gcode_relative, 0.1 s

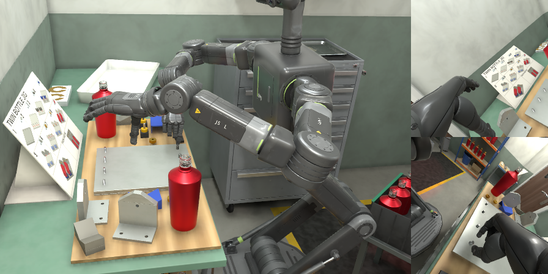R 359 -99 68, 0 0 -100, 0 100 0, 9, tips 15 29 125, 15 65 126, 7 42 70, -10 41 64, -22 40 58. L 569 271 308, 37 -28 -89, -80 40 -46, 96, tips 15 12 123, 21 -106 124, 4 -106 125, -13 -107 122, -28 -104 102. Base. Camera 545 1196 762, -19 -87 -46, -98 19 5

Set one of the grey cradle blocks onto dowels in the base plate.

T1 G91 G1 X4.5 Y-9.0 Z2.8 A0.0 B-0.1 C-1.9 S9.5
T1 M100 (middle) -1.0 0.0 1.0
T2 G91 G1 X0.2 Y0.3 Z-0.2
